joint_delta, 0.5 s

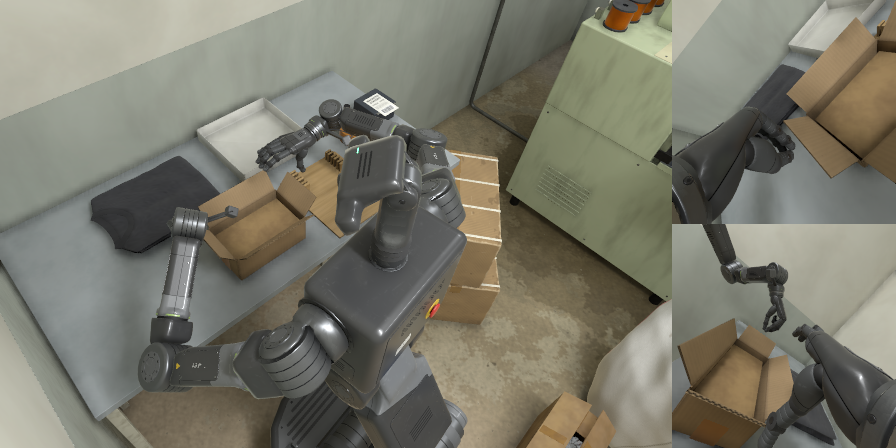R joints 52 54 -54 70 142 -71 -88, 496 -250 1009, 9 57 -82, 12 81 58, 96, tips 15 -36 106, 21 129 107, 4 130 109, -13 131 105, -30 123 85. L joints 49 24 -49 101 35 -82 29, 512 61 978, 0 0 -100, -92 40 0, 0, tips 15 -38 125, 24 -50 126, 6 -51 126, -10 -40 67, -22 -39 60. Torso joints 375. Base. Camera -232 467 2049, 37 -51 -78, -77 -63 5

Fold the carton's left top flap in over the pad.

R502498500498500495500500t500500500i500500500m500500500r500500500l499501498 L499501501499501501499500t500492498i499503499m500504498r500500496l501500497 B500500500
